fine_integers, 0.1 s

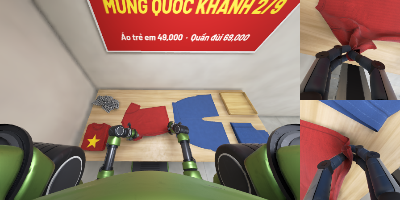R 354 -185 860, -2 0 -100, -86 -51 2, 0, tips 0 -6 145, 12 3 147, -12 3 147. L 279 134 945, -1 0 -100, 18 -98 0, 0, tips 0 5 141, 12 -7 144, -12 -6 144. Base. Head 0 57. Camera 100 0 1788, 54 0 -84, 0 -100 0
35448,-18534,85987,27136,-15554,-277,0,0,-623,14541,1152,315,14703,-1151,288,14717,27910,13434,94539,-31283,-2876,145,0,0,456,14058,1152,-674,14432,-1151,-597,14405,0,0,0,-2,10009

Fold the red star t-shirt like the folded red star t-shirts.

35662,-18553,85772,26520,-15201,-1533,0,0,2602,12362,1151,-2391,13074,-1152,-2365,13076,29091,13725,93719,-31319,-2879,846,0,0,-1541,12849,1152,1189,13506,-1151,1181,13448,12,0,0,-2,10009
